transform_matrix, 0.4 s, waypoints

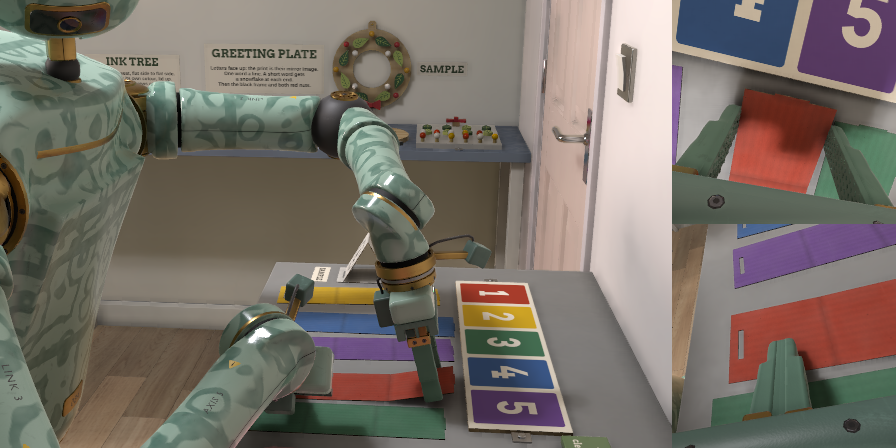R 431 8 709, -2 82 -57, 100 2 -1, 0. L 596 37 714, 24 0 -97, 1 -100 0, 68. Base. Camera 583 -962 1200, -10 95 -29, 99 10 0
right matrix: -0.008 1.000 -0.023 0.431 0.572 0.023 0.820 0.008 0.820 -0.007 -0.572 0.709; gripper: 0.000
left matrix: 0.971 0.012 0.237 0.596 0.012 -1.000 0.001 0.037 0.237 0.001 -0.971 0.714; gripper: 0.068
base: 0.000 0.000 0.000

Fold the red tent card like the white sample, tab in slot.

right matrix: -0.008 1.000 -0.023 0.431 0.572 0.023 0.820 0.008 0.820 -0.006 -0.572 0.704
left matrix: 0.933 0.012 0.359 0.592 0.011 -1.000 0.005 0.037 0.359 -0.001 -0.933 0.719; gripper: 0.065
